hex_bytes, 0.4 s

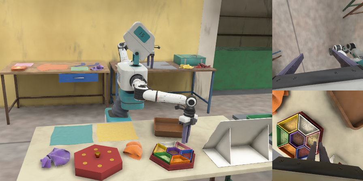R 324 736 1343, -6 100 -5, 74 8 67, 13. L 161 521 2517, 0 100 0, 21 0 -98, 128. Base. Camera 1606, 1 30 95, 100 -4 0

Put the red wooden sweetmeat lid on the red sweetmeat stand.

83E73C61B7FB7FA854DBF800800800800800800000800800800
